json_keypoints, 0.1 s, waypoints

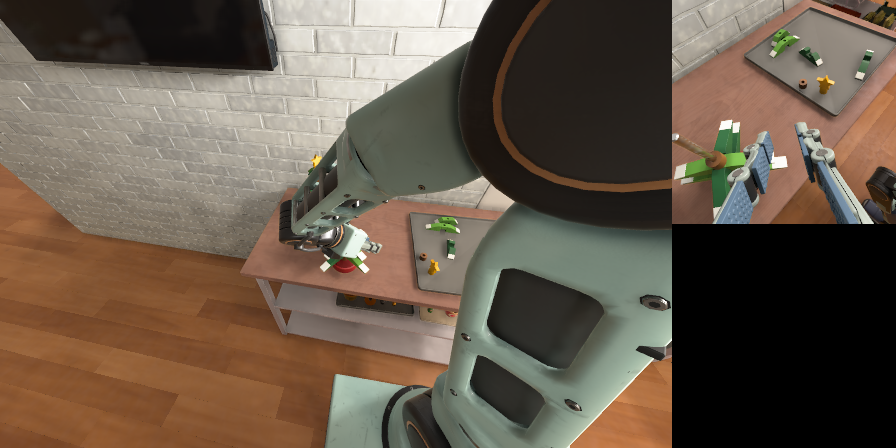R 400 116 219, 51 -47 -71, -59 -80 11, 31. Base. Camera 0 147 687, 70 11 -71, 15 -99 0
{"arm": {"points": [338.3, 173.3, 304.3, 414.9, 136.6, 215.9, 384.9, 96.0, 221.3]}, "base": [0.0, 0.0, 0.000]}

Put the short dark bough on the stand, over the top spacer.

{"arm": {"points": [360.8, 111.1, 286.0, 421.3, 56.7, 194.2, 385.8, 22.1, 205.3]}, "base": [-0.1, 0.2, 0.000]}
